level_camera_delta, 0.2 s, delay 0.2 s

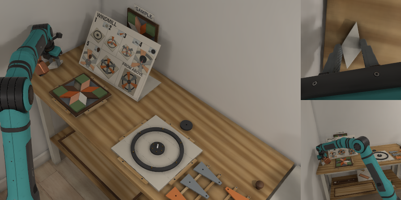R -432 1150 1378, 9 97 23, 93 0 -36, 37. Camera 1176, 5 71 70, 100 -7 0

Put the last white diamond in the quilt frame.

R500478500500500500494
